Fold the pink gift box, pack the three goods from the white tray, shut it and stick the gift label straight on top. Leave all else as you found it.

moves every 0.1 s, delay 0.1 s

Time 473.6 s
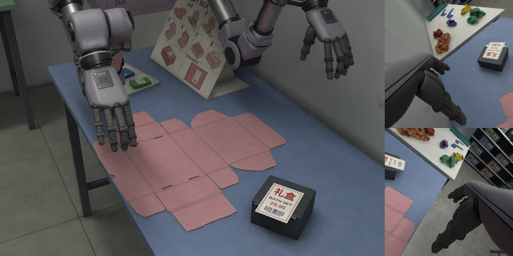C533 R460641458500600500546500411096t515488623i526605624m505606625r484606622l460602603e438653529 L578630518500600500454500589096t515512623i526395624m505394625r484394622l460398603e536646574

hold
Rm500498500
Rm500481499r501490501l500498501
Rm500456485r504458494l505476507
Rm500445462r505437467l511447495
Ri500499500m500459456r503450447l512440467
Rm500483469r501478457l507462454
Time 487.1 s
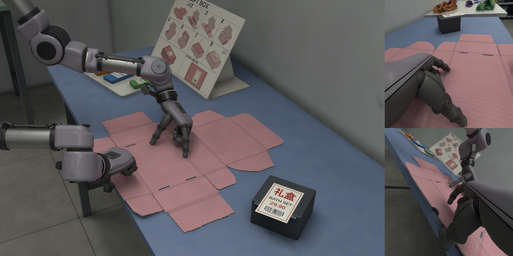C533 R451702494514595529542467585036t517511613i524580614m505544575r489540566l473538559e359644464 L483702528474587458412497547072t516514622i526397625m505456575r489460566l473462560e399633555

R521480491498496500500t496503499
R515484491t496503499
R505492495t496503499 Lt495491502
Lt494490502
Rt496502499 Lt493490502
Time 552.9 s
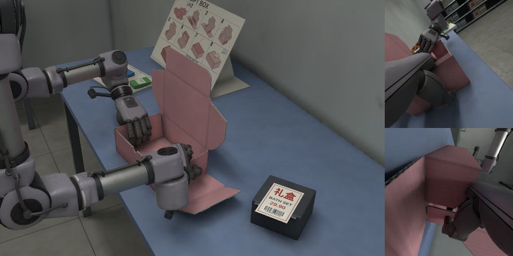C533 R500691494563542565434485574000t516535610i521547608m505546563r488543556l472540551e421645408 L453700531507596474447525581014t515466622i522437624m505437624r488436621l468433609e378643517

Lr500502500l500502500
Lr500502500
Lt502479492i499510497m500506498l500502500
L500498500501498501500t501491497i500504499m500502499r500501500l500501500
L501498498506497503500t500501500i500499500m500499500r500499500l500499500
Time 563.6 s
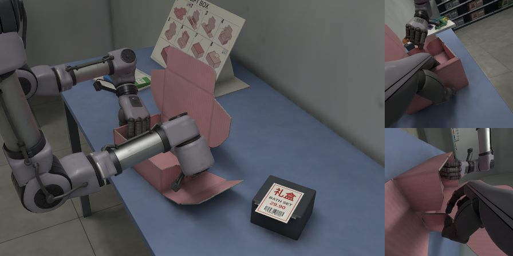C533 R499687496535577553434480573007t515528609i522555610m505545565r488542557l472540552e429644419 L451699530487595471442516580004t517461623i521442625m505442624r488443621l470443609e384642517

R500487499491500512500t501491499i501512500r500499505
R501486499491500512500t501493500i501509500m500500503r500500504l500500503
R503483487491500514500t500496500m500500502 L498508499
R506479468493500516500t500500499 L499508500496501507500
R508476455495500516500t500502499 L500508501496503507500
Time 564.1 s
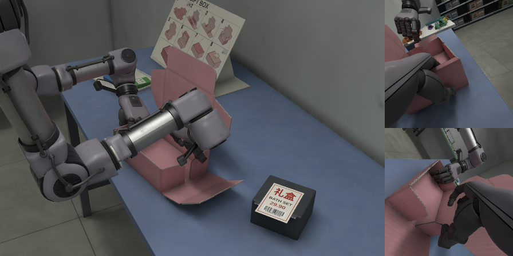C533 R498679493514591538440477577027t516516609i523573610m505543573r489540565l473538559e437643423 L451699530487595471442516580004t517461623i521442625m505442624r488443621l470443609e385642517

R509475452496500516500t500503500 L501508501496503507500
R510477452495501516500 L502508502496503507500
R511483453495501514500 L502507503496504506500t502472487i499518493m500506498l500502500
R511495453496500509500 L501507502497504507500
R512507451496500503500 L501507502497504507500
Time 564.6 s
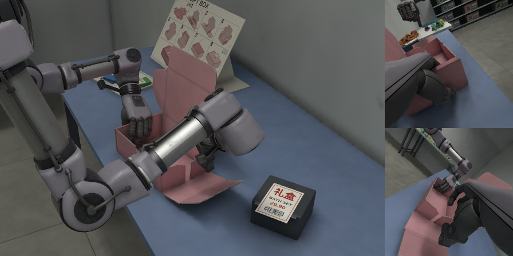C533 R502668468488595528448470580024t516519609i523573610m505543574r489540566l473538559e454638398 L452699532485595471447517583003t517460623i521441625m505442624r488444621l470444609e388640519

R513515451496500499500 L500506501l500502499
R513519453497500498500
R512525459497500498500 L499506500497501506500
R509533469497500498500
R505542479497500498500
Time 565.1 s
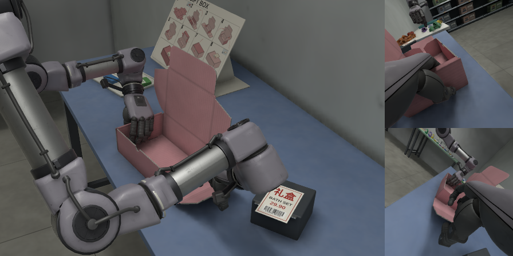C533 R509676443488597522449475582024t516519609i523573610m505543574r489540566l473538559e459630378 L453699532483595472450516585003t517460623i521441626m505442624r488444621l470446609e391639521

R502548488497500498500 L499506499
R500538495
R500516498
R501503499499500499500
hold
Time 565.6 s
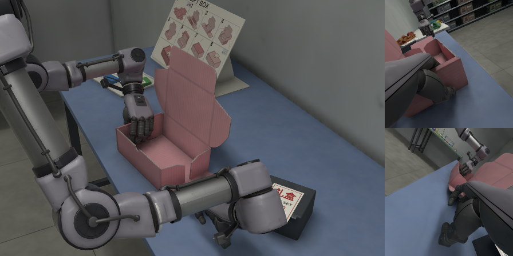C533 R510694436489598519448478583024t516519609i523573610m505543574r489540566l473538559e458632383 L453699533483595472450516585003t517460623i521441626m505442624r488444621l470445609e391639521

R500500500
Rt500500501i500501502m500500501
Rt500495508i501509510m500501513r500499506l500499502
Rt499484515i502521516m500514535r501500526l501498518
Rt500475513i502527511m500545547r499526550l498513541
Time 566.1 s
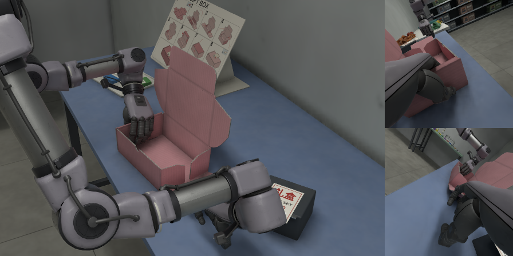C533 R510694436490598519448479583030t515516614i524580617m505543583r489539570l473537561e458633383 L453699533483595472450516585003t517460623i521441626m505442624r488444621l470445609e391639521

Rt500475506i502521503m500554535r495563547l491547545
Rm500543514r495564527l488561525
Rm500524502r497535505l491544504
Rm500512500r499513498l495524494
Rr500505499
